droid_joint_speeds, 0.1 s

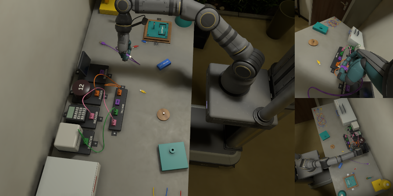R joints 28 53 43 49 2 88 -74, 556 11 185, -18 -3 -98, 20 98 -6, 2, tips 15 29 90, 16 48 92, 5 38 53. Torso joints 542. Base. Camera 437 622 1047, 2 -44 -90, -99 -12 4

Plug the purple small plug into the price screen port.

[-0.25, 0.16, -0.06, -0.29, -0.35, -0.53, -0.79, 1.00, 0.000, 0.020, -0.010, 0.000, -0.020, -0.010, 0.000, 0.000, 0.000, 0.000, 0.000, 0.000, 0.00]
